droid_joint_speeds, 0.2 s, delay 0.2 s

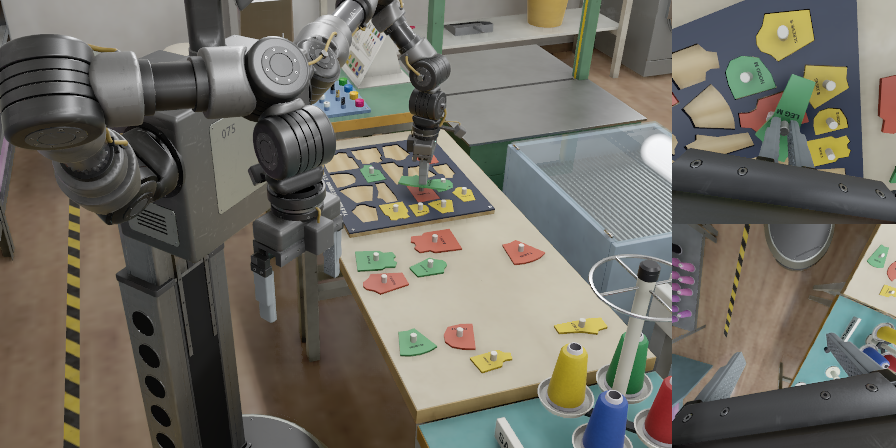R joints 147 37 -124 115 -76 41 167, 439 -295 435, 0 0 -100, 13 99 0, 110. L joints 49 109 -98 111 -42 -3 -72, 149 648 66, 0 0 -100, 32 -95 0, 12. Torso joints 781. Base. Camera 910 -931 1033, -46 71 -54, 84 54 -1

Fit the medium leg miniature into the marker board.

[0.00, 0.00, 0.00, 0.00, 0.00, 0.00, 0.00, 0.00, -0.09, 0.12, -0.18, -0.12, 0.25, 0.14, -0.91, 1.00, 0.001, 0.000, 0.000, 0.00]
